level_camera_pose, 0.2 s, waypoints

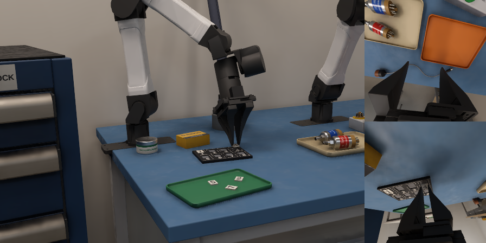R 122 284 1053, 13 89 -44, 97 -3 23, 14. L 541 192 1034, -4 100 3, 94 3 33, 75. Camera 310, -1 21 98, 100 4 0
R530571513513589456597497523014 L635548509496600503594503533075

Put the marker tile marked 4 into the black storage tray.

R530571513513589456597498523013
